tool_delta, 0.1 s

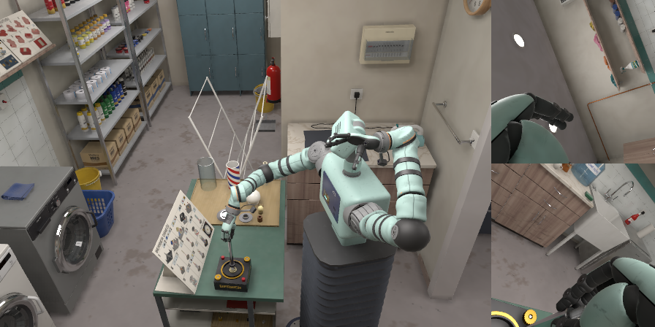R -138 1216 1186, -2 100 0, -57 -1 -82, 7, tips 14 28 104, 20 46 105, 5 48 106. L 241 629 923, -71 21 -67, 68 44 -58, 81, tips 13 10 103, 18 -89 104, 3 -90 105. Base. Camera 2340, -3 57 82, 100 6 0

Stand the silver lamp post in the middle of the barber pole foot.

R501501500500500500493t500518493i498493497m499487493 L500500500t500500500i500500500 B500500500
